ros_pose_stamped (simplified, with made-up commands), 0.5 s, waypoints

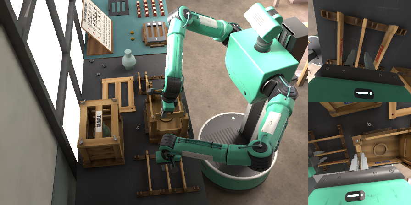R 620 78 218, 19 -5 -98, -27 -96 0, 8. L 682 291 85, 1 0 -100, 97 -25 1, 30. Base. Camera 980 956 1472, -21 -60 -77, -93 36 -2
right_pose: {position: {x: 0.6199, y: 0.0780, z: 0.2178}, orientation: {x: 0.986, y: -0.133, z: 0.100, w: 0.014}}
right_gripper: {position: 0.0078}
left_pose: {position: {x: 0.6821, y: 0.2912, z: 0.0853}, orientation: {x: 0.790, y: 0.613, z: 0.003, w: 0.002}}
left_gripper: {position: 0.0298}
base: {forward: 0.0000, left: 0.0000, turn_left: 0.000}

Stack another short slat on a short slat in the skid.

right_pose: {position: {x: 0.6197, y: 0.0778, z: 0.1750}, orientation: {x: 0.986, y: -0.133, z: 0.100, w: 0.014}}
right_gripper: {position: 0.0000}
left_pose: {position: {x: 0.6819, y: 0.2913, z: 0.0844}, orientation: {x: 0.790, y: 0.613, z: 0.003, w: 0.003}}
base: {forward: -0.0001, left: 0.0001, turn_left: 0.000}
